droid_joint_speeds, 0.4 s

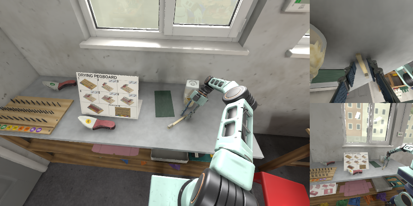R joints 28 87 38 46 -15 88 -138, 545 -18 24, -45 49 -75, -74 -67 0, 36. Torso joints 407. Base. Head 6 49. Camera -3 143 760, 66 7 -75, 10 -99 0

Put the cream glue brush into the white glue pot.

[0.01, -0.02, 0.00, 0.03, 0.00, -0.01, 0.01, 0.81, 0.000, 0.000, 0.000, 0.000, 0.00, 0.00]
